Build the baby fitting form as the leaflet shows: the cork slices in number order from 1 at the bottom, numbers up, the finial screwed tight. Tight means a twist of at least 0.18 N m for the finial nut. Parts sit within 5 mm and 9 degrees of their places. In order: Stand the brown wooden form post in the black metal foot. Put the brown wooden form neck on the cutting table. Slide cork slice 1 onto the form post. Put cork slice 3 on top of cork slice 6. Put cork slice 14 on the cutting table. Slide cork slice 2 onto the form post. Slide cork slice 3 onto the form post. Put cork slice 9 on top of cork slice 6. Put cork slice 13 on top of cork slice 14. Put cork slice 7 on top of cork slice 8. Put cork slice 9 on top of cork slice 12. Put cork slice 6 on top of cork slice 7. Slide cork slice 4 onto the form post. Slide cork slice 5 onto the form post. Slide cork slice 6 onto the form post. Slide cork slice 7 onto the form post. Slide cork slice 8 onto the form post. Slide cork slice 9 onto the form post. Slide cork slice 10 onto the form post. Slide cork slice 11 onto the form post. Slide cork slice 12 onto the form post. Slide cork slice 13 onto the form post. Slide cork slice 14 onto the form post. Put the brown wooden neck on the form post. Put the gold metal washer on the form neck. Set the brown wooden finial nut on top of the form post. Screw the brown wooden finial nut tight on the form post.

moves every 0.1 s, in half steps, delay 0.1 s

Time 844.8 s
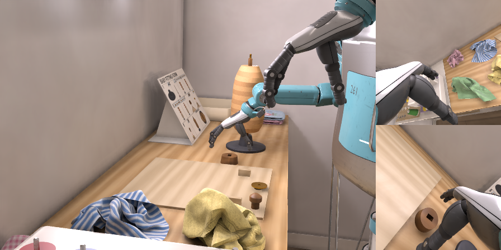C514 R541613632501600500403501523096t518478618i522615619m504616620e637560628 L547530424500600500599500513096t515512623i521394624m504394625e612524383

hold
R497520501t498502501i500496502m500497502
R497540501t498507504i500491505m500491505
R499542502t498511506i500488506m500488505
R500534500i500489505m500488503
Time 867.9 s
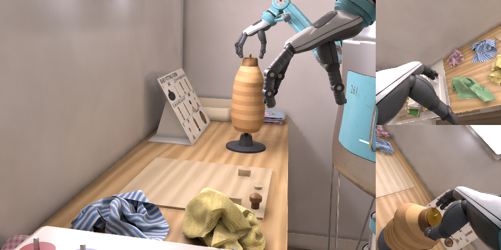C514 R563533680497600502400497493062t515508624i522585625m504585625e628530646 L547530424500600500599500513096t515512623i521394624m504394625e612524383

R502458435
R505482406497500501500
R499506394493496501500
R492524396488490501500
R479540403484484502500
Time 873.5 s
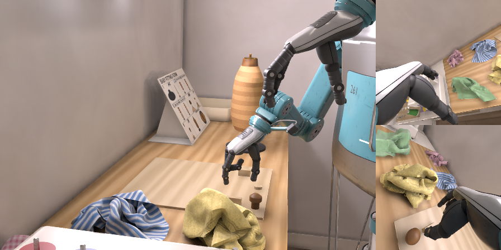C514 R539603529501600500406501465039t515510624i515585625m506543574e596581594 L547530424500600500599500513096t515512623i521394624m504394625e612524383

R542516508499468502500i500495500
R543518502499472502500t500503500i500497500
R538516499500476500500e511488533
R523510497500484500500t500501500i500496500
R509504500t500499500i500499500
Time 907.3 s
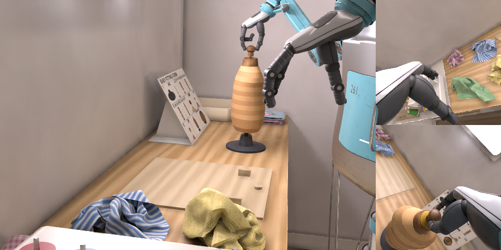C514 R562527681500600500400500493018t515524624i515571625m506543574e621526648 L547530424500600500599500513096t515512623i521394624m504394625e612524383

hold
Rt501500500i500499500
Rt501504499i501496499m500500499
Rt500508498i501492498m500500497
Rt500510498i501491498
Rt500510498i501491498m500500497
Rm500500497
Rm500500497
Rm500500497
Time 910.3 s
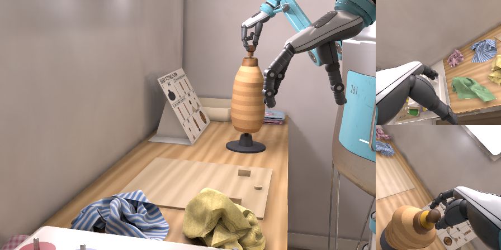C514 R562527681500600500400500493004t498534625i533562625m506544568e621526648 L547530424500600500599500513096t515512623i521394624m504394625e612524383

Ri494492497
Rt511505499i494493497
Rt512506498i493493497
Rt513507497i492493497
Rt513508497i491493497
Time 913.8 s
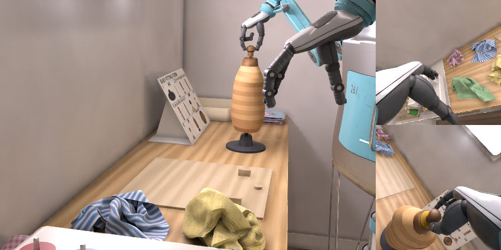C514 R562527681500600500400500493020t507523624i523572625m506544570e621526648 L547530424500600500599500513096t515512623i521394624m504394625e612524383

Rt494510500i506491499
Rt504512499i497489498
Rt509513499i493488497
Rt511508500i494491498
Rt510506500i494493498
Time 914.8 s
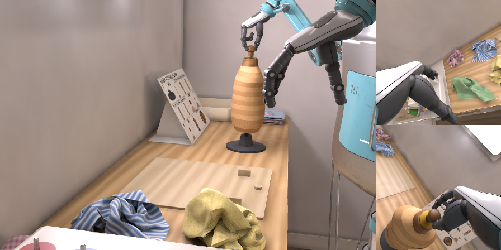C514 R562527681500600500400500493011t505529625i525566625m506544570e621526648 L547530424500600500599500513096t515512623i521394624m504394625e612524383

Rt512512496i493491497
Rt510513496
Rt505500499i497501500
Rt502497499i498504500
Rt501496499i499505500
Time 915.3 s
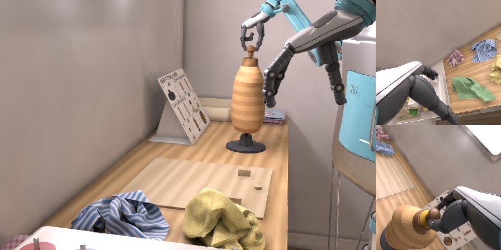C514 R562527681500600500400500493017t516525624i515570625m506544570e621526648 L547530424500600500599500513096t515512623i521394624m504394625e612524383

Rt496497500i503504500
Rt488500500i510500500
Rt482505500i517495500
Rt482509500i517491500
Rt490510500i510491500
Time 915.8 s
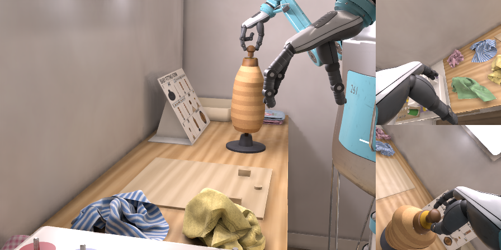C514 R562527681500600500400500493018t503525624i527571625m506544570e621526648 L547530424500600500599500513096t515512623i521394624m504394625e612524383

Rt500511500i500490499
Rt509513499i494488497
Rt510512499i493489497
Rt510506500i494492498
Rt510506500i493493498
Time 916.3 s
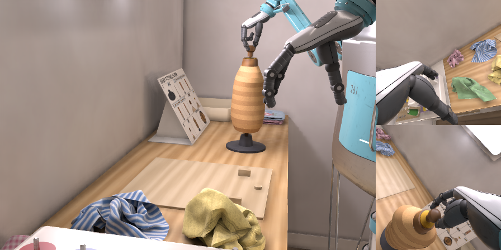C514 R562527681500600500400500493003t499535624i532562625m506544570e621526648 L547530424500600500599500513096t515512623i521394624m504394625e612524383

Rt512505499i493493497
Rt513506498i492493497
Rt514507497i492493497
Rt514509497i492492497
Rt513511497i492491497
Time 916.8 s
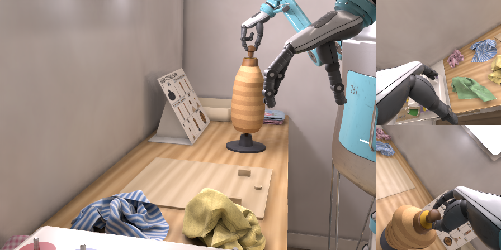C514 R562527681500600500400500493013t507528625i523567625m506544570e621526648 L547530424500600500599500513096t515512623i521394624m504394625e612524383

Rt511512496i494490497
Rt508513496
Rt503499499i498503500
Rt501496500i499506500
Rt498496500i500506500
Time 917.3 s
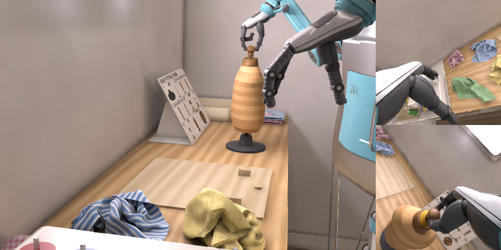C514 R562527681500600500400500493017t517525624i515570625m506544570e621526648 L547530424500600500599500513096t515512623i521394624m504394625e612524383

Rt491498500i507502500
Rt484503500i515497500
Rt481508500i518492500
Rt486510500i513491500
Rt496511499i504490499
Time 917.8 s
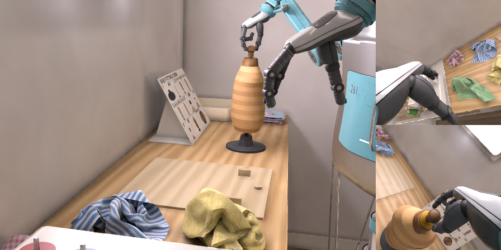C514 R562527681500600500400500493015t500526625i531569625m506544570e621526648 L547530424500600500599500513096t515512623i521394624m504394625e612524383

Rt506512499i496489498
Rt510513499i493488497
Rt510506500i493492498
Rt511506500
Rt511505499i493493497
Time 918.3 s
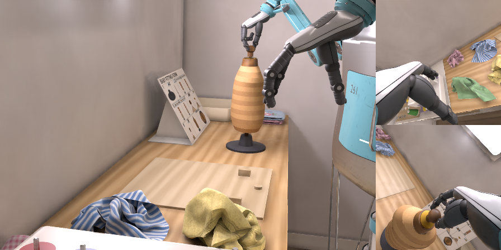C514 R562527681500600500400500493004t499534624i531563625m506544570e621526648 L547530424500600500599500513096t515512623i521394624m504394625e612524383

Rt512506498i493493497
Rt513507498i492493497
Rt514509497i492493497
Rt513510497i492492497
Rt511512496i493490497
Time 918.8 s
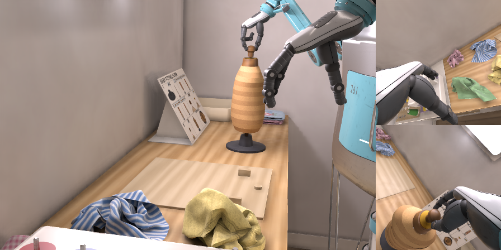C514 R562527681500600500400500493014t509527625i522567625m506544570e621526648 L547530424500600500599500513096t515512623i521394624m504394625e612524383

Rt509513496
Rt504500499i497502500
Rt502497500i499505500
Rt500496500i499505500
Rt494497500i504503500
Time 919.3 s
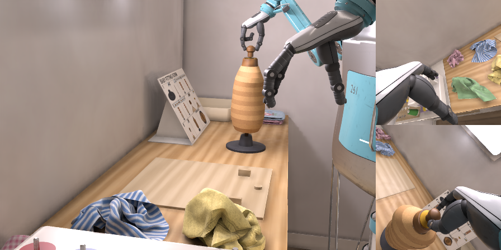C514 R562527681500600500400500493018t517525624i515572625m506544570e621526648 L547530424500600500599500513096t515512623i521394624m504394625e612524383

Rt487500500i512499500
Rt481506500i517494500
Rt483509500i516492500
Rt492510500i508491500
Rt502512499i499489498
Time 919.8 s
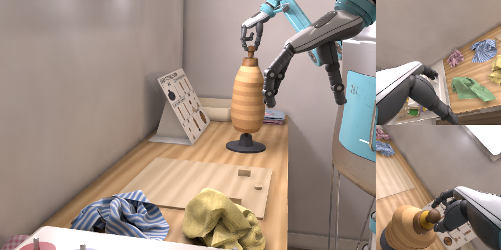C514 R562527681500600500400500493013t497528625i533568625m506544570e621526648 L547530424500600500599500513096t515512623i521394624m504394625e612524383

Rt509513499i493487497
Rt511508500
Rt510506500i494492498
Rt511506499i494493497
Rt512506498i493493497
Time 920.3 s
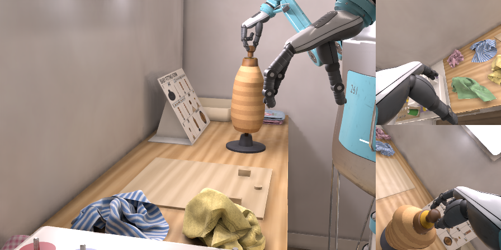C514 R562527681500600500400500493005t500533625i530562625m506544570e621526648 L547530424500600500599500513096t515512623i521394624m504394625e612524383

Rt513507498i492493497
Rt513508497i491493497
Rt513510497i491492497
Rt513511496i493491497
R500500500t511513496i496490497
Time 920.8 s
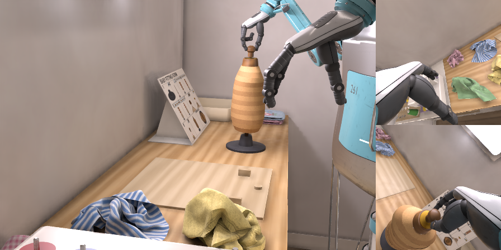C514 R562527681500600500400500493015t510526625i519568625m506544570e621526648 L547530424500600500599500513096t515512623i521394624m504394625e612524383

Rt505501499i497502500
Rt502498499i498504500
Rt501496500i498506500
Rt497497500i501504500
Rt490499500i509501500
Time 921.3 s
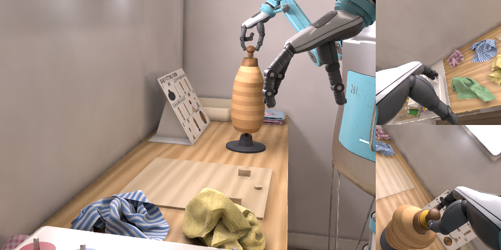C514 R562527681500600500400500493020t517524624i514573625m506544570e621526648 L547530424500600500599500513096t515512623i521394624m504394625e612524383

Rt483504500i516496500
Rt481508500i517491500
Rt488510500i511491500
Rt498511500i502490499
Rt507513499i495488498
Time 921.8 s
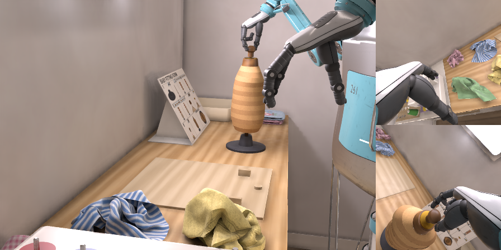C514 R562527681500600500400500493010t496530624i534566625m506544570e621526648 L547530424500600500599500513096t515512623i521394624m504394625e612524383

Rt510512499i493488497
Rt510507500i494492498
Rt510505500i494493498
Rt511505499i493494497
Rt513506498i493494497
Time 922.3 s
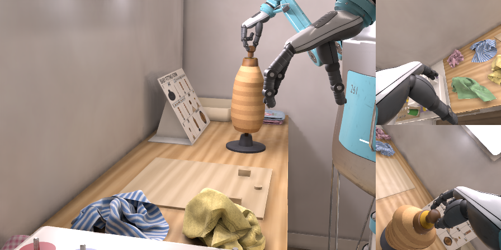C514 R562527681500600500400500493005t500533625i529563625m506544570e621526648 L547530424500600500599500513096t515512623i521394624m504394625e612524383

Rt513507498i492493497
Rt514508497i492492497
Rt513510497i492491497
Rt512512496i494490497
Rt509513496
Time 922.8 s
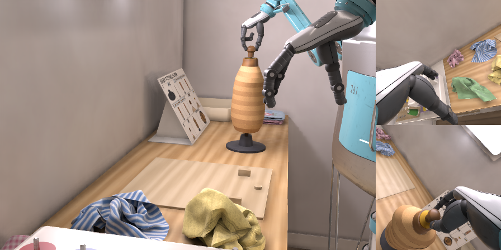C514 R562527681500600500400500493015t512526625i518568625m506544570e621526648 L547530424500600500599500513096t515512623i521394624m504394625e612524383

Rt503499499i497503500
R500500500t501496499i498506500
Rt499496500i499506500
Rt493498500i506503500
Rt486502500i514498500
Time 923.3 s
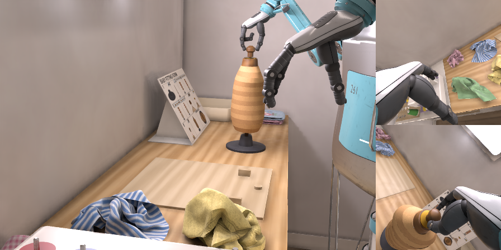C514 R562527681500600500400500493021t516523624i514574625m506544570e621526648 L547530424500600500599500513096t515512623i521394624m504394625e612524383

Rt481507500i518493500
Rt485510500i514491500
Rt494510500i506490499
Rt504512499i497489498
Rt509513499i493488497
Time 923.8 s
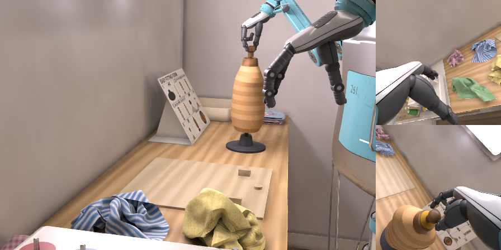C514 R562527681500600500400500493007t497532624i533564625m506544570e621526648 L547530424500600500599500513096t515512623i521394624m504394625e612524383

Rt511507500
Rt510506500i494492498
Rt511505499i494493498
Rt511506498i492493497
Rt513507498i492493497
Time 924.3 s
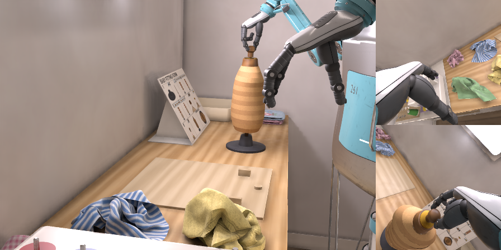C514 R562527681500600500400500493007t501532625i529563625m506544570e621526648 L547530424500600500599500513096t515512623i521394624m504394625e612524383

Rt513508497i491493497
Rt513510497i492492497
Rt512512496i493491497
Rt510513496
Rt505500499i497502500
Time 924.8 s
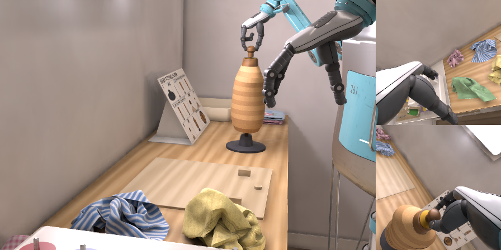C514 R562527681500600500400500493015t514526625i517568625m506544570e621526648 L547530424500600500599500513096t515512623i521394624m504394625e612524383

Rt502497499i498504500
Rt501496500i499505500
Rt496497500i502504500
Rt488500500i510500500
Rt482505500i517495500
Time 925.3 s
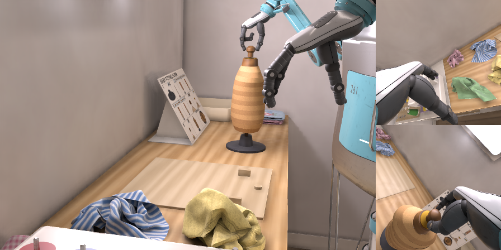C514 R562527681500600500400500493021t515523624i516574625m506544570e621526648 L547530424500600500599500513096t515512623i521394624m504394625e612524383

Rt482509500i517491500
Rt490510500i510491500
Rt500511500i500490499
Rt508513499i494488497
Rt510512499i493489497
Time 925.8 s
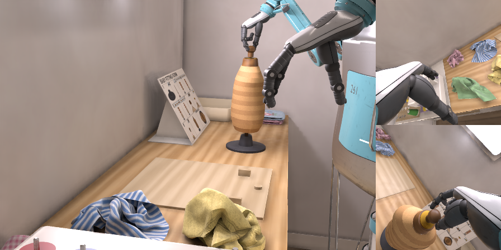C514 R562527681500600500400500493005t498534624i533562625m506544570e621526648 L547530424500600500599500513096t515512623i521394624m504394625e612524383

Rt510507500i494492498
Rt511506500i494493498
Rt512505499i493493497
Rt513506498i492493497
R500502500t513507497i491493497
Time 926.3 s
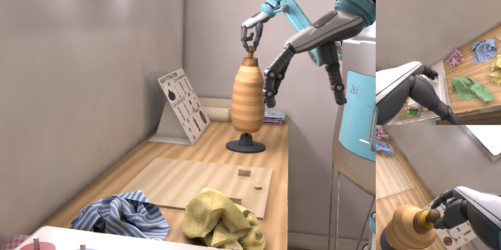C514 R562527681500600500400500493007t502532625i528564625m506544570e621526648 L547530424500600500599500513096t515512623i521394624m504394625e612524383

Rt513509497i491493497
Rt513510497i493491497
Rt512512496i495490497
hold
Rt503499499i497503500
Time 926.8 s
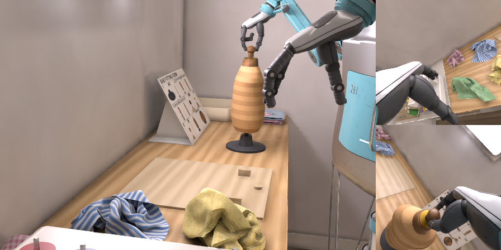C514 R562527681500600500400500493015t515526625i516568625m506544570e621526648 L547530424500600500599500513096t515512623i521394624m504394625e612524383

Rt501496500i498506500
Rt498496500i500506500
Rt491498500i507503500
Rt484503500i515497500
Rt481508500i518492500
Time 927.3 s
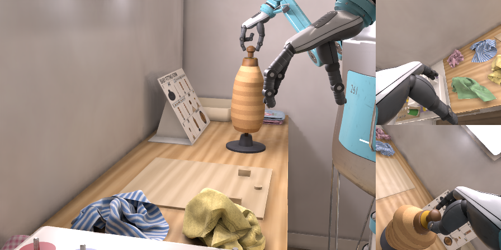C514 R562527681500600500400500493022t512522624i518574625m506544570e621526648 L547530424500600500599500513096t515512623i521394624m504394625e612524383

Rt487510500i513491500
Rt496511499i504490499
Rt506512499i496489498
Rt510512499i493488497
Rt510507500i494492498
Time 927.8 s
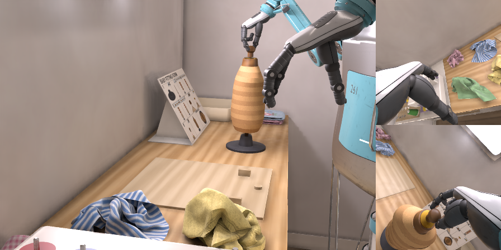C514 R562527681500600500400500493004t498535624i532562624m506544570e621526648 L547530424500600500599500513096t515512623i521394624m504394625e612524383

Rt510506500i494492498
Rt511505499i493493497
Rt512506498i492493497
Rt513507498i492493497
Rt513509497i491493497
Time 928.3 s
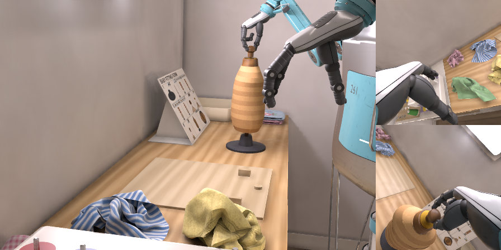C514 R562527681500600500400500493010t503530625i527565625m506544570e621526648 L547530424500600500599500513096t515512623i521394624m504394625e612524383

Rt513510497i492491497
Rt512512496i493490497
hold
Rt504500499i497502500
Rt502497499i499505500
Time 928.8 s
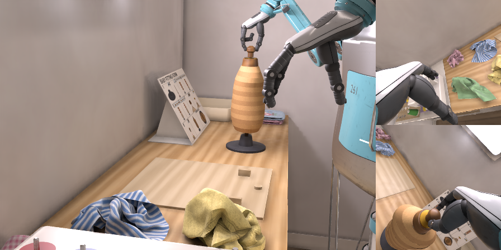C514 R562527681500600500400500493015t516526625i515568625m506544570e621526648 L547530424500600500599500513096t515512623i521394624m504394625e612524383

Rt500496500i499505500
Rt495497500i504503500
Rt487501500i512499500
Rt481506500i517494500
Rt483509500i516492500
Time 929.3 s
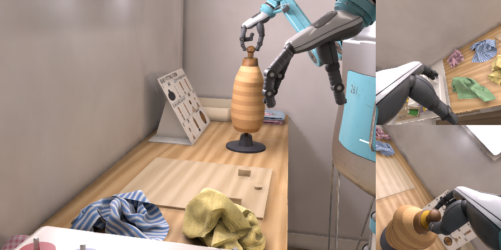C514 R562527681500600500400500493020t509523624i522573625m506544570e621526648 L547530424500600500599500513096t515512623i521394624m504394625e612524383

Rt492510500i508491500
Rt502512500i499489499
Rt509513499i493488497
Rt511508500
hold
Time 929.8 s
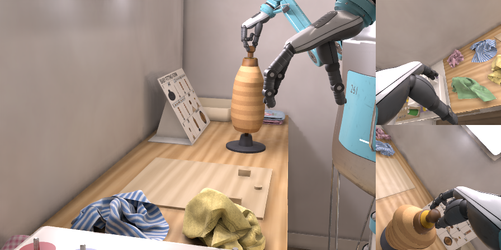C514 R562527681500600500400500493003t498535625i531562625m506544570e621526648 L547530424500600500599500513096t515512623i521394624m504394625e612524383

Rt511506499i494493497
Rt512506498i493493497
Rt513507498i492493497
Rt513508497i491493497
Rt513510497i491492497
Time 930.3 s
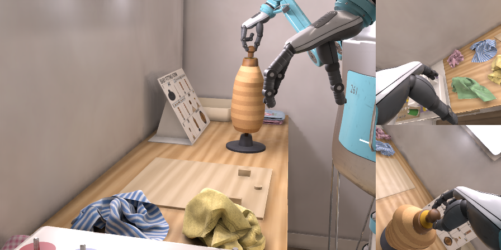C514 R562527681500600500400500493011t505529625i526566625m506544570e621526648 L547530424500600500599500513096t515512623i521394624m504394625e612524383

Rt512511496i492491497
Rt511512496
Rt505500499i496501500
Rt503498499i498504500
Rt501496500i498506500
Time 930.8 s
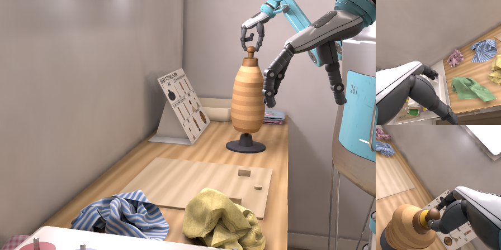C514 R562527681500600500400500493017t516525624i515569625m506544570e621526648 L547530424500600500599500513096t515512623i521394624m504394625e612524383

Rt498497500i502504500
Rt490499500i509501500
Rt483504500i516496500
Rt481509500i517492500
Rt488510500i511491500
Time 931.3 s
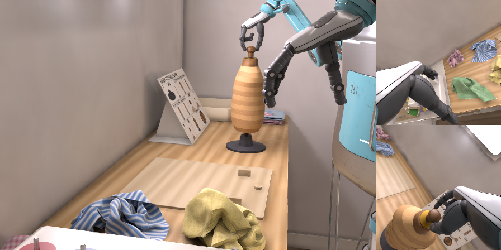C514 R562527681500600500400500493019t505524624i526572625m506544570e621526648 L547530424500600500599500513096t515512623i521394624m504394625e612524383

Rt498511500i502490499
Rt507513499i495488498
Rt510512499i493488497
Rt510507500i494492498
Rt510505500i494493498
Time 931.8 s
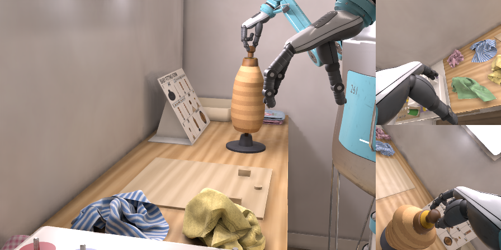C514 R562527681500600500400500493002t499535624i531561625m506544570e621526648 L547530424500600500599500513096t515512623i521394624m504394625e612524383

Rt511505499i493494497
Rt513506498i493494497
Rt513507497i492494496
Rt514509497i492492497
Rt513510497i492491497
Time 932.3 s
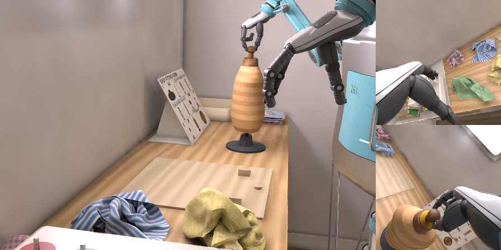C514 R562527681500600500400500493012t506529624i524567625m506544570e621526648 L547530424500600500599500513096t515512623i521394624m504394625e612524383

Rt512512497i494490498
hold
Rt503499499i497502500
Rt501496499i498505500
Ri499505500
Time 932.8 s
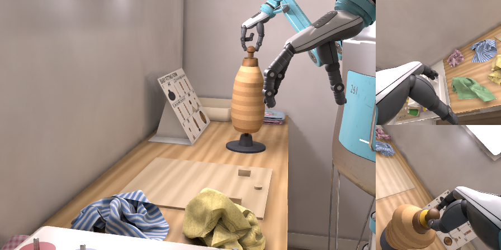C514 R562527681500600500400500493016t516526625i515570625m506544570e621526648 L547530424500600500599500513096t515512623i521394624m504394625e612524383

Rt494497500i506503500
Rt486502500i514498500
Rt481507500i518493500
Rt484510500i514491500
Rt494510500i506491499
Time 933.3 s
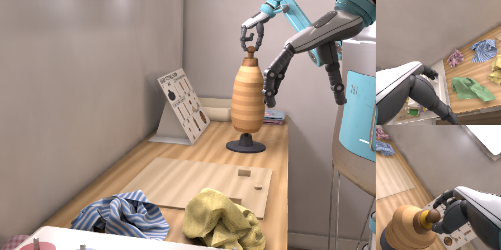C514 R562527681500600500400500493016t501526624i530569625m506544570e621526648 L547530424500600500599500513096t515512623i521394624m504394625e612524383

Rt504512499i498489498
Rt509513499i493488497
Rt510507500i493491498
Rt510506500i494493498
Rt511506499i494493497
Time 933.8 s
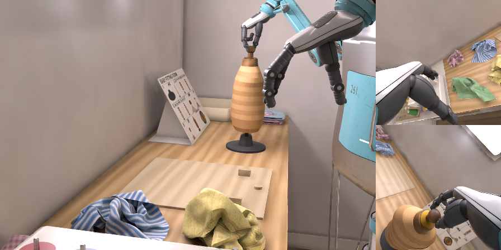C514 R562527681500600500400500493004t499534624i531562625m506544570e621526648 L547530424500600500599500513096t515512623i521394624m504394625e612524383

R500502500t512506498i493493497
Rt513507498i492493497
Rt513508497i491493497
Rt513510497i491492497
Rt512511496i493491497
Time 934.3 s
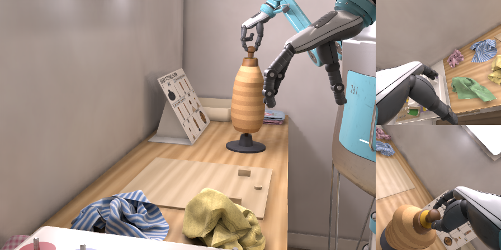C514 R562527681500600500400500493013t508528625i522567625m506544570e621526648 L547530424500600500599500513096t515512623i521394624m504394625e612524383

Rt510513496
Rt505500499i497502500
Rt502497499i498505500
Rt501496500i498505500
Rt496497500i502504500
